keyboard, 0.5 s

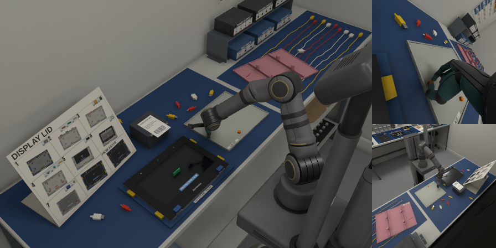R 97 1157 1180, 0 100 0, 18 0 98, 2, tips 15 28 91, 16 48 92, 6 37 54. Base. Camera 1169, 0 68 73, 100 0 0

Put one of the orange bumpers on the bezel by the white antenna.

> a61 r30 s34 e13 x2 middle 0 1 0
